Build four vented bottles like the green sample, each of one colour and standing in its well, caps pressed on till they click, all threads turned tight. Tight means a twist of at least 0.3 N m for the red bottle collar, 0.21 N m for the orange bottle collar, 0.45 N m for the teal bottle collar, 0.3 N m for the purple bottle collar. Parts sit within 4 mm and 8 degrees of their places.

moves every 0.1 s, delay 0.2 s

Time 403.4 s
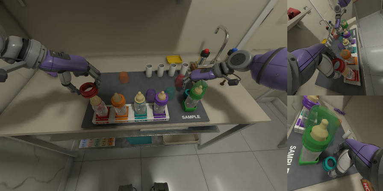C553 R563607342501600500412501548064t515507624i524586626m506587626r490540566e614534269 L452568310500600500417500444044t515482625i524422626m507424625r490457556e378518246 E497553

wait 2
L500501500501500500500
L500501500502500501500
hold
L500502499502500501500t500481496i500510499
L500510499
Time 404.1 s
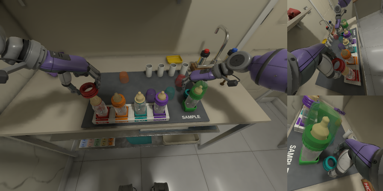C553 R563607342501600500412500548064t515507624i524586626m506587626r490540566e614534269 L452568310499600502417500444044t515482625i524422626m507424625r490457556e378518246 E497553

L500519500
L500525500
L500526500t502483497i498509499
L500524500
L500521500t502484497i498508499m499508498
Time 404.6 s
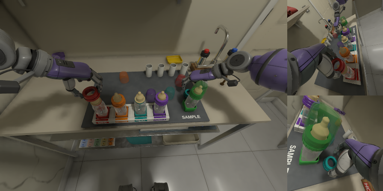C553 R563607342501600500412500548064t515507624i524586626m506587626r490540566e614534269 L452576310499600503417500444044t514482624i525423626m507424625r490457556e377521246 E497553

L500517500
L500513500500501500500t502483497
L500507500500514500500i499509499
L500503500500529501500t502482496i499509498
L499502500500543501500i499510498m501509498
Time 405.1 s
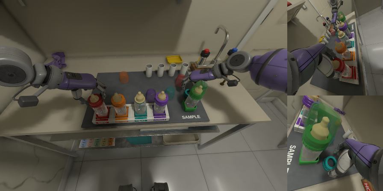C553 R563607342501600500412500548064t515507624i524586626m506587626r490540566e614534269 L452585310499600503416501446044t515482625i524422626m506424625r490457556e378523248 E497553

L499502500500551500500t500480496
L500502500499555500500t500478495i499512498m500511497
L500502500499558500500t500477495i499513498
L500502500500558501500t500477495e528502545
L500502500500558501500
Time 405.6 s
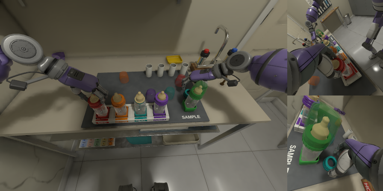C553 R563607342501600500412501548064t515507624i524586626m506587626r490540566e614534269 L452585310501600504403500523044t516482624i524422625m505424625r490457556e385525263 E497553

L500502500500558501500e533499540
L500502500499558501500e535494537
L500502500500559501500
L500502500500558501500e533494528
L500502500500557501500t500478495i499512498m501511497
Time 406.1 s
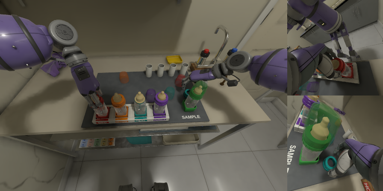C553 R563607342501600500412501548064t515507624i524586626m506587626r490540566e614534269 L452585310504600501467500595044t515482624i524422625m505424625r490457556e401524282 E497553

L499502500500558501500e525491517
L500502500500552501500e521483512
L500502500501546501500e517479508
L499502500501529501500
L499501501500513501500
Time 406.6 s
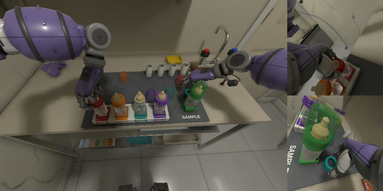C553 R563607342501600500412500548064t515507624i524586626m506587626r490540566e614534269 L452585310503600497558500582044t515482624i524423625m506424625r490457556e412517290 E497553

L499502501500503500500
hold
Lt501481496i499510499m500509498
L499501500500501500500t500492499i499504500m500504500
L499501500500502500500t500501500i500499500m500499500
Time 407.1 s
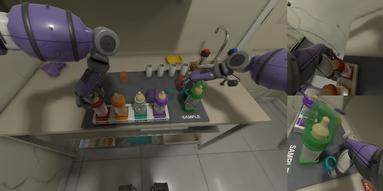C553 R563607342501600500412500548064t515507624i524586626m506587626r490540566e614534269 L452585310503600497572500570044t514482624i524423625m506424625r490457556e413516290 E497553

L500502500500501500500t500501500i500499500
L500502500500499500500t500501500i500498500m500498500
L500501500500496500500t500502500i500498500m500498500
L499500500500493500500t500505500i500495500m500495500r500500501
L499500500500484500500t501508500i500494500m500493500r500502505
